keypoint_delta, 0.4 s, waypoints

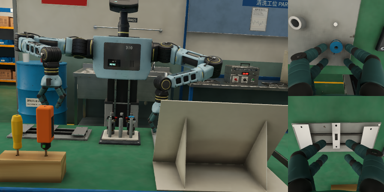R -397 289 1160, 0 100 0, 100 0 3, 39, tips 18 -28 131, 19 27 131, -19 27 131, -19 -27 131. L 95 399 1222, 0 100 0, -100 0 -7, 35, tips 18 26 131, 19 -26 131, -19 -25 131, -19 25 131. Base. Camera 415, 1 19 98, 100 -5 0

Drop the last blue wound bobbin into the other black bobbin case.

R500500500496500500505500500t500500500i500501500m500501500r500500500 L500500500515500501485500499t500492500i500509500m500508500r500492500 B500500500
